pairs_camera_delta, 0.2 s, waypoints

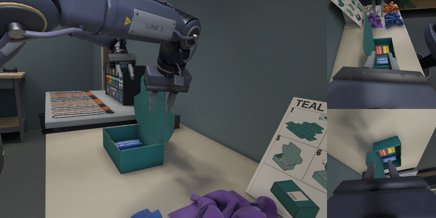R -10 -3 585, -20 76 62, -96 -2 -29, 36. L -149 -132 838, 30 77 -57, -94 12 -33, 36. Base. Camera 350, 4 -97 -23

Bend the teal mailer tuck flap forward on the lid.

R: position x=+36 y=-10 z=+17 rotation rx=+2.4 ry=-8.5 rz=-2.7 | L: position x=+34 y=-8 z=+13 rotation rx=-5.0 ry=-6.4 rz=+0.3 | base forward=+0 left=+0 turn_left=+0.0
